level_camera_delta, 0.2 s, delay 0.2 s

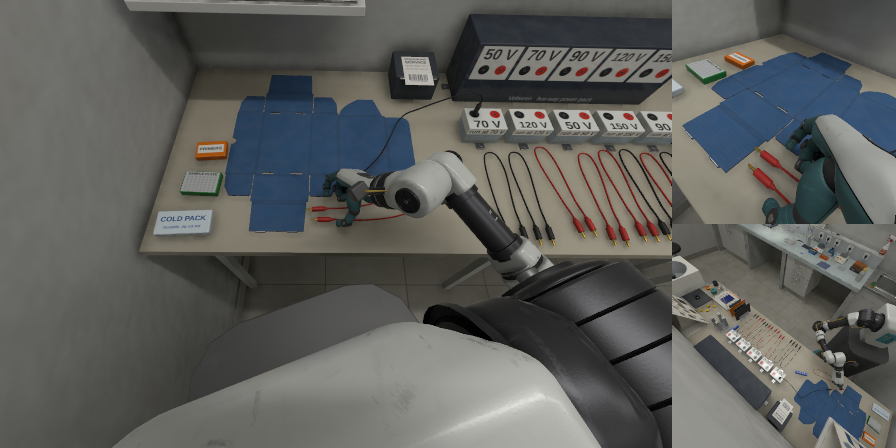R 4 538 300, -44 88 -18, -37 0 93, 43, tips 15 8 119, 15 86 120, 7 44 74, -10 40 66, -22 39 60. Base. Head -20 60. Camera 576, 2 90 44, 100 -2 0

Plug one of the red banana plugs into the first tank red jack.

R484522463501539499501t499500500i500500500m500500499r500500500l500500500 B500500500
